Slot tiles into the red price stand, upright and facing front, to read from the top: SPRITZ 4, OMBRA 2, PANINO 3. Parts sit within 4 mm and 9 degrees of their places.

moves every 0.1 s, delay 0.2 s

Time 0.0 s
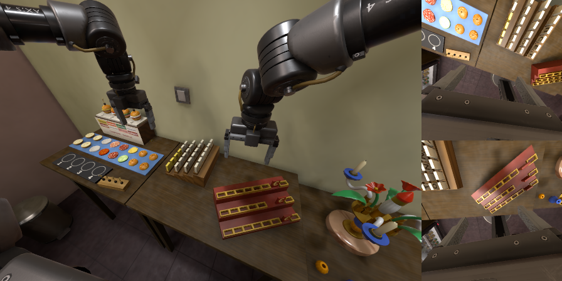C538 R527580327500600500598500478110e564481277 L432572361500600500598500478110e397497310

hold
R500498500 L500498500
R500493500e500493500 L500493500e500493500
R500486500e500486500 L500486500e500486500
R500479500e500479500 L500479499e500479500
R500474499e500476498 L500474499e501476499
R500471499e500475497 L500471499e502474499
R501473499e501476498 L500473500e501476499
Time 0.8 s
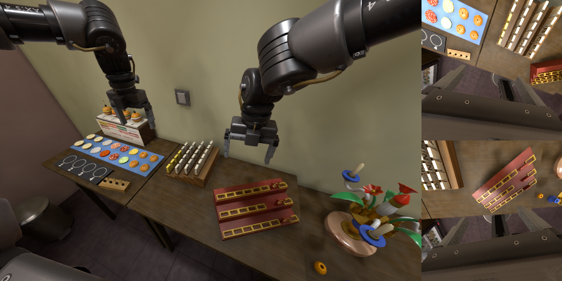C538 R527580327500600500598500478110e564481277 L432572361500600500598500478110e397497309

R501476500e501477500 L500476500e500477500
R500478500e500477501 L501477500e500477501
R500477501e499476501 L501477500e500476500
R500477500e500477501 L500477500e500477500
R500477500e500477500 L500477500e500477500
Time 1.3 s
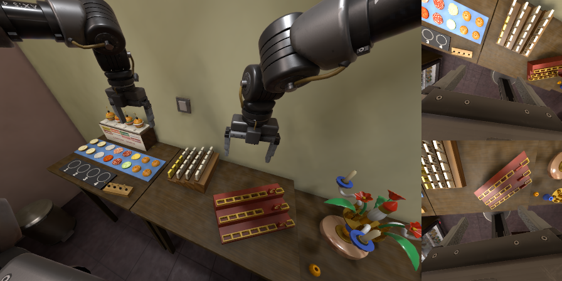C538 R527578327500600500598500478110e564480276 L432570361500600500598500478110e398496309

R500477499e500477500 L500476499e500477500
R500476499e500476500 L500476499e500477500
R500477500e500476500 L500477500e499477500
R500478500e500477501 L500478500e500477500
R500479500e500478501 L500479500e500478501
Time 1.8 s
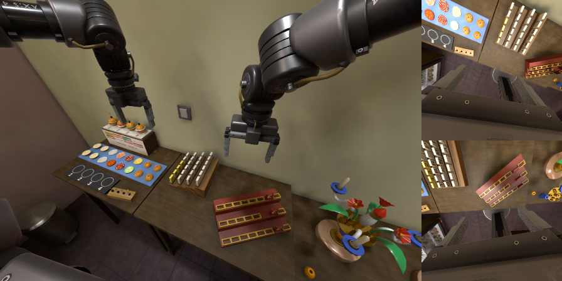C538 R527578327500600500598500478110e564480276 L432570361500600500598500478110e398496309

R500482500e500479503 L500483500e498480501
R500489500e500485503 L500489500e498486502
hold
hold
hold
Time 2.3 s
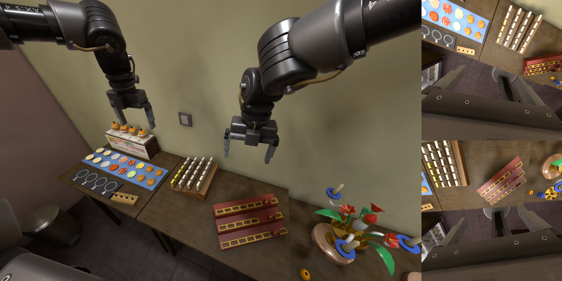C538 R527580327500600500598500478110e564481277 L432572361500600500598500478110e397497310

hold
hold
R501499499
B500500493
B500500480
L502500500 B500500464
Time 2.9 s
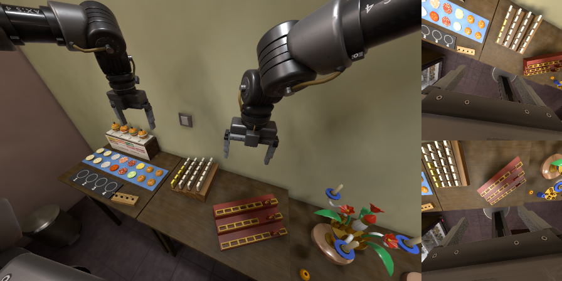C538 R527580327500600500598500478110e564481277 L432572361500600500598500478110e397497310

R503500500 B500500451
L505499501 B500500439
R504500499 B500500431
L503499500 B500500426
B500500426
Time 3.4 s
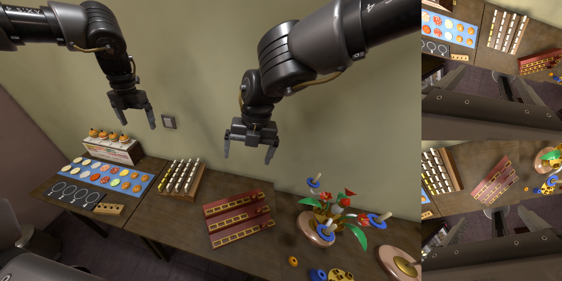C538 R527580327500600500598500478110e564481277 L433573361500600500598500478110e398497310

R500499499 B500500428
B500500434
B500500443
R499500500 L499500499 B500500455
L498500499 B500500469
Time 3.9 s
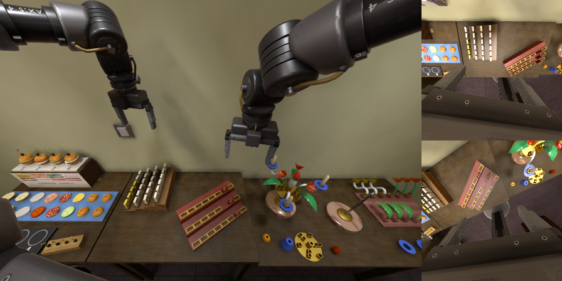C538 R528580327500600500598500478110e564481277 L433572362500600500598500478110e398497310

B500500485
R496499500 L496500499
L496500499
hold
hold
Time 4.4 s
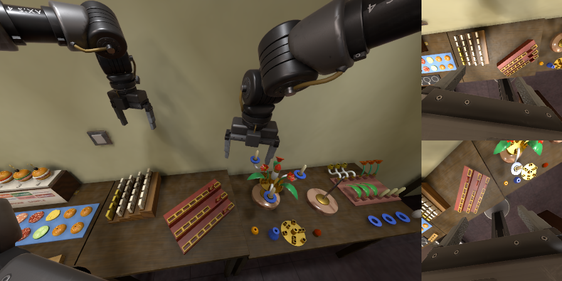C538 R527580327500600500598500478110e564481277 L433572361500600500598500478110e397497310

hold
R504500499 L502491500500500500460
R505500499500501500500 L500486499500500500460
R505500498500502500500 L495493499500503500460
R505500498 L491509498500506500460
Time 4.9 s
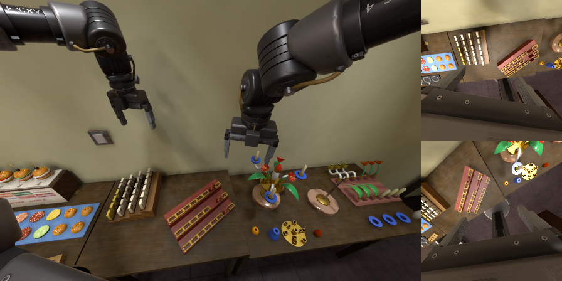C538 R527580327500600500598500478110e564481277 L432572361500600500598500478109e397497310

R505500498500502500500 L490523499500510500460
R506500499 L491529499500512500469
R509500498500502500500 L492529500500513500500
R512500497500503500500 L494526499500514500500
R515499496500504500500 L495523499500514500500e493509502
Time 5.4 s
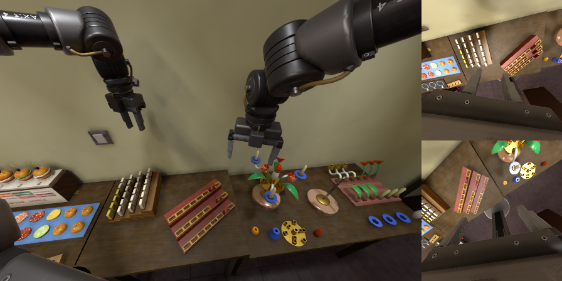C538 R530580326500600500597500475110e566481277 L429576361500600500595500467037e394500310

R516499495500504500500e515500499 L497521498500514500500
R516499495500504500500e518501500 L496520499500513500500
R516500496500505500500e519502500 L496520499500513500500
R516501496500505500500 L495520500500513500500e491514504
R516500496500505500500 L495521499500513500500e490518506
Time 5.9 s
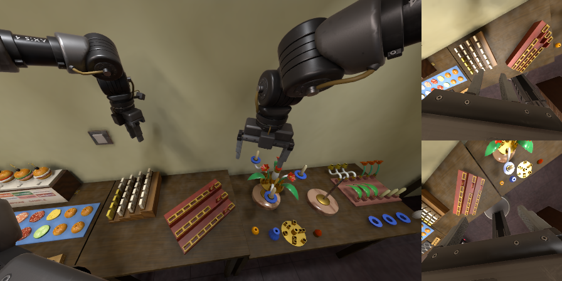C538 R536580325500600500595500470110e573480276 L427588361500600500585500447035e390504312

R516499496500504500500e517501498 L495520499500513500500e490517505
R517500495500504500500e521505500 L495520499500514500500
R517500495500505500500e520505500 L496520499501514500500e493515504
R518500496500505500500 L496520499501513500500e492518505
R517500496500505500500 L496520499500513500500e492517504
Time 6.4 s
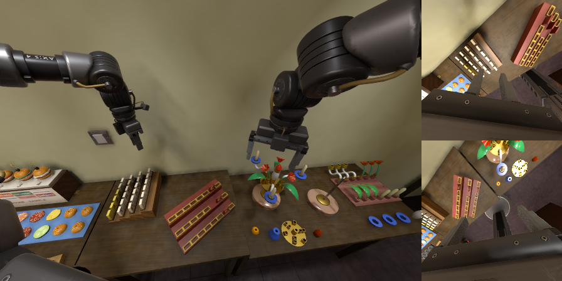C538 R544580322500600500593500462110e582481275 L424598360500600500571500429035e387511314

R516500495500504500500e516503497 L495520499500513500500
R516500495500504499500e520505499 L495520499500513500500
R517500495500505500500 L495520499500513500500e495514504
R518500496500505500500 L496520499500513500500e493519504
R517500496500505500500e517505497 L496520499500513500500
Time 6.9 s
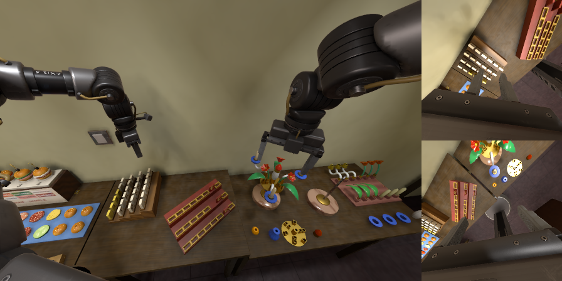C538 R552580320500600500590500455110e590482273 L422607360500600500553500415035e384518316

R516499496500504500500e520507498 L495520499500513500500
R516500495500504500500e519507498 L495520499500513500500e495515503
R517500495499505500500 L496520500500514500500e493520503
R517500495500505500500 L496520499500514500500
R517499496500505500500e515505495 L496520499500513500500
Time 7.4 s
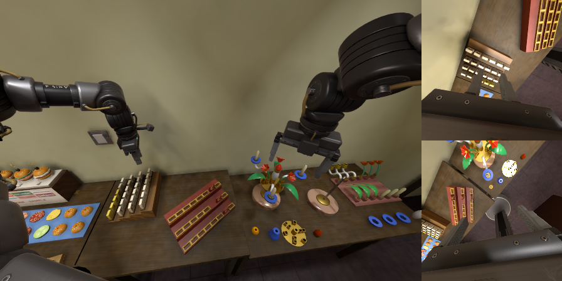C538 R560580319500600500586501449110e599485272 L420617360500600500533500406035e381526317

R517500495500505499500e519509497 L495520499501513500500
R517500495500505499500 L495520499501513500500e494518501
R517500496500504500500 L495520500500513500500
R517500496500504500500 L495520499500513500500
R517500496500505500500 L495520499500513500500e498515502
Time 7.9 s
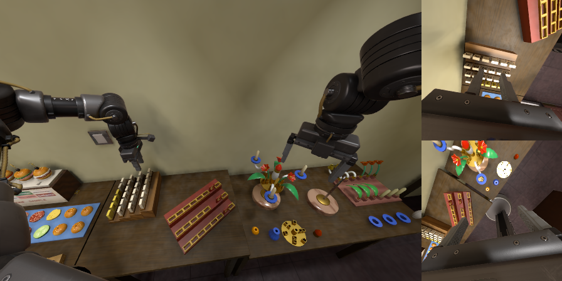C538 R568580316500600500581500441110e607488269 L418627359500600500511500401035e379533319

R517500495500505500500e515506493 L496520499500513500500e495518500
R517500495500505500500e518510495 L496520499500513500500
R517500495500504500500e517509495 L496520499500514500500
R517500496500504500500 L495520500500515500500e497513500
R516500496500504500500 L494520499500516500500e497517500
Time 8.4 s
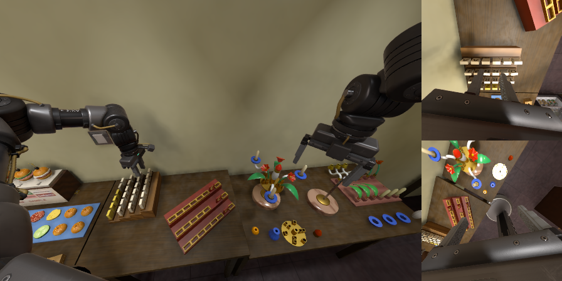C538 R577580314500600500576500435110e614490266 L415637359500600500490500401035e377542319

R515500496500505500500 L494520499500517499500
R515499495500505500500 L493519499501520499500
R515500496500504499500e512507495 L492519499501522500500e496513498
R515500496500504500500e513509496 L491519498500526500500e495515497
R514500497500504500500e512509497 L490518499500529500500
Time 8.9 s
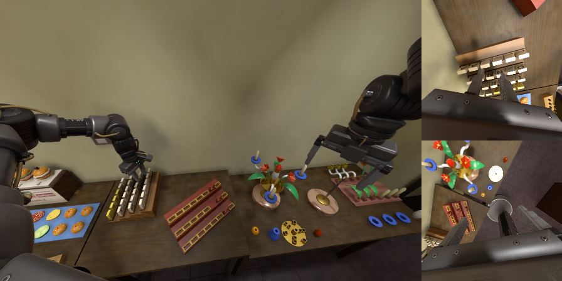C538 R584580312499600500571501430110e620492262 L413647359500600500462500407035e376548319

R512500497 L489517499500533500500
R508500498500502500500 L487516498501537500500e496509496
R506500498 L484514497500543500500e493511494
R505500498499502499500 L481511497500546500500e491506493
R505500498 L481507498500538500500e492504493
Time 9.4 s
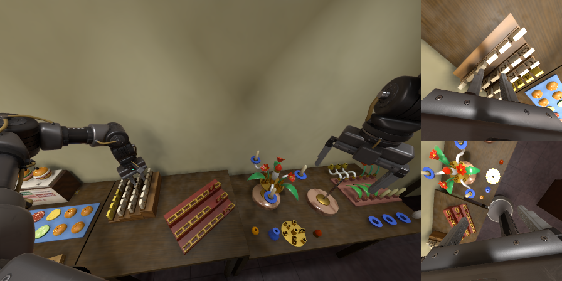C538 R590580311499600500568501426110e625496260 L407655358500600500422500437035e374554318

R505500499500502500500 L484504498501525500500e491504491
R504500499 L490502498500512500500e493503495
L496501499
hold
hold
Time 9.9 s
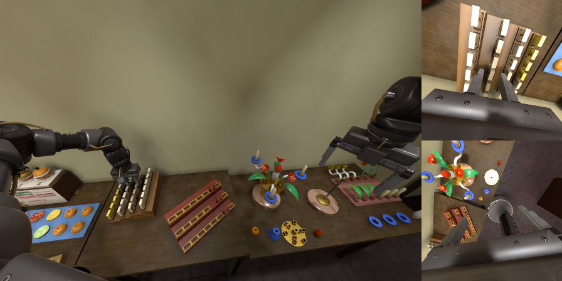C538 R593580310500600500565500424110e627496259 L400659357500600500401500485035e371556315

hold
L499511500
L498522501501500500500
L498532500e504521503
L499534501e505524503
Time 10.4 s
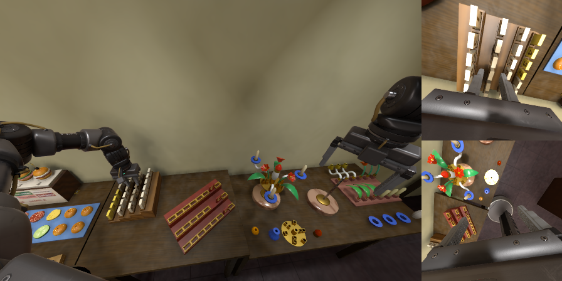C538 R593580310500600500565500424110e627496259 L400660357500600500401500485035e371557315

L500532500
L499527500
L500519500
L500511500
L500505500
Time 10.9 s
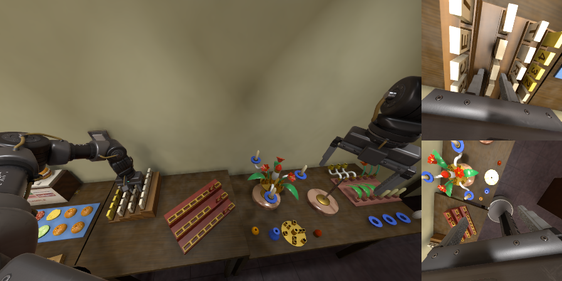C538 R593580310500600500565500424110e627496258 L399675357500600500401500485035e374566317

hold
hold
hold
L500500499500500500465
hold
hold
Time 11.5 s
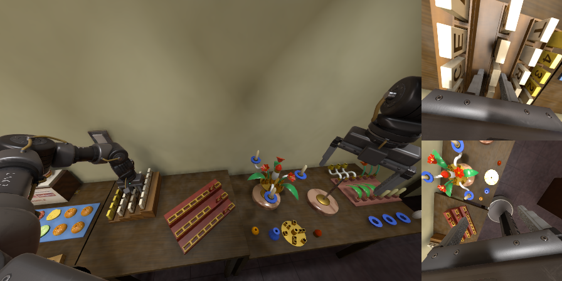C538 R593580310500600500565500424110e627496259 L399678357500600501401500485035e375568317

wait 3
L500500499
L501500497
L501499493
L502499488
L503499483
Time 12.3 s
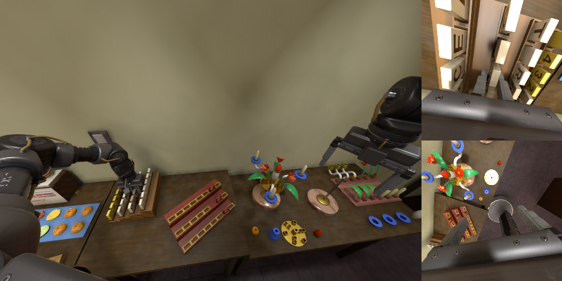C538 R593580310500600500565500424110e627496258 L399678357500600501401500485022e374568317

L503499480
L503499480
L502499482
L502499485
L502499488
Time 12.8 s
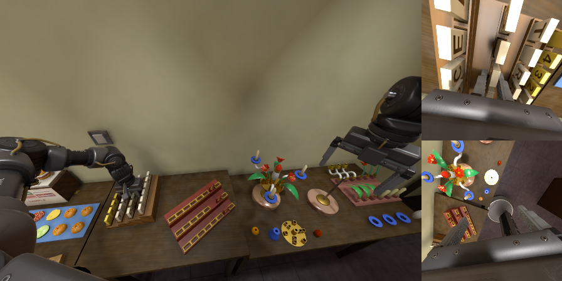C538 R593580310500600500565500424110e627496258 L400678350500600502401500485022e371568314

L502499491
hold
hold
hold
L500499499500500500500
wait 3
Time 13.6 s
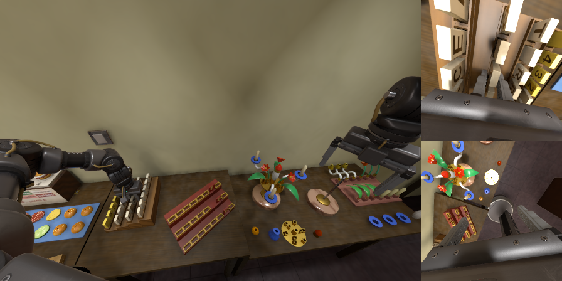C538 R593580310500600500565500424110e627496258 L401678347500600502401500485022e369568312

hold
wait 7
L500499499500500500510
hold
hold
hold
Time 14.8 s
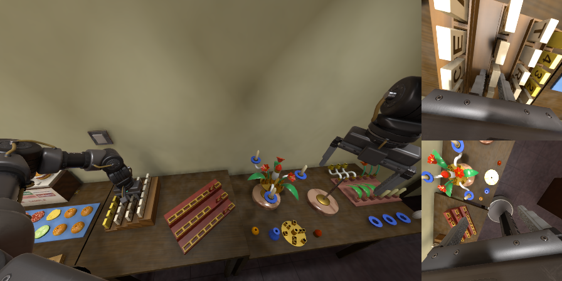C538 R593580310500600500565500424110e627496258 L400678347500600501401500485032e369568312

hold
L501494500499500500500
L501485498
L501469498
L500457498
L498453497
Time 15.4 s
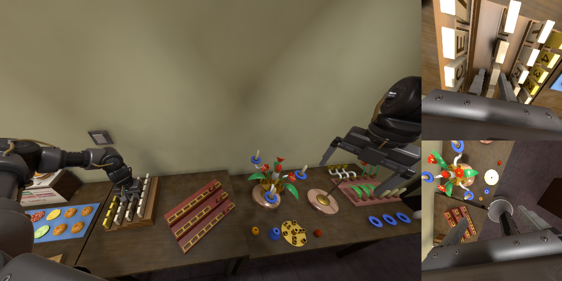C538 R593580310500600500565500424110e627496258 L401676347500600501401500485032e369567312

L495460493
L489481484499501500500
L482502475
L477515469498501500500
L476518468
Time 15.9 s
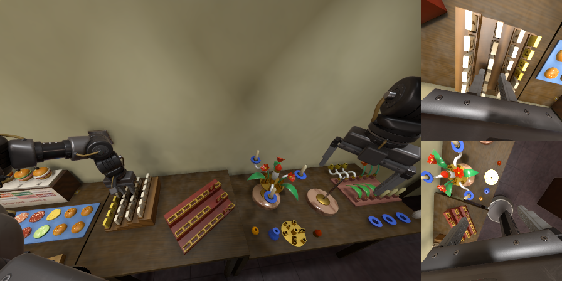C538 R593580310500600500565500424110e626496259 L399658344500600501401500485032e362559305

L480513473
L487508480
L494502491
L498501497
L500500500
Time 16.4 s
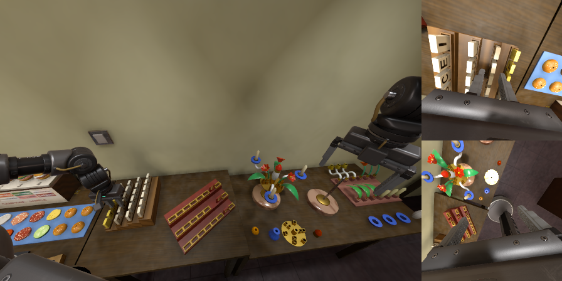C538 R593580310500600500565500424110e627496259 L390664331500600499401500486032e356561294

hold
hold
L499511501500499500500
L500522502e505504509
L500530502500499500500e508507513
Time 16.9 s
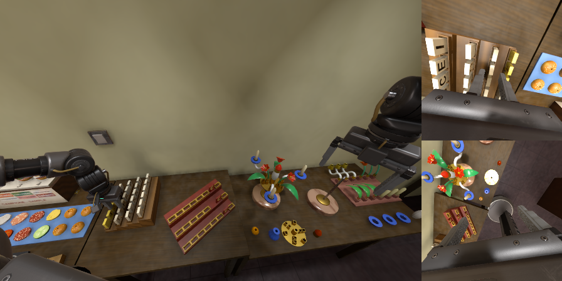C538 R593580310500600500565500424110e627496259 L389665330500600499401500486032e355561293

L500529503
L500523501
L500515500
hold
L500502499
